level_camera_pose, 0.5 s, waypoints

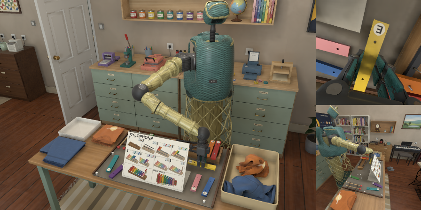R 233 1194 1366, 0 100 -1, 40 1 92, 32. Base. Camera 1266, -2 48 88, 100 5 0
R558798592500600499540501592032 B500500500

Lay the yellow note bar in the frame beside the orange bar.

R561774602500600500584500555000
